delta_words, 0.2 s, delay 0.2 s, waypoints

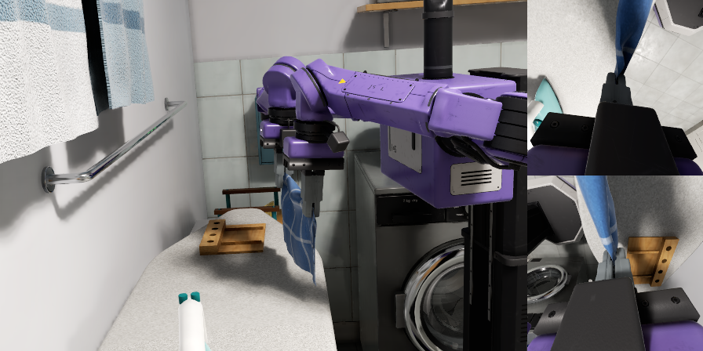R 21 306 1226, -8 100 -1, -98 -9 -18, 7. L 62 304 1008, -9 100 -2, 98 9 18, 2. Base. Camera 612, -2 23 97, 100 7 0

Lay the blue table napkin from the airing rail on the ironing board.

R right 2 down 12 tipright 2 close 1 L right 4 down 14 tipright 2 open 2 B500500500
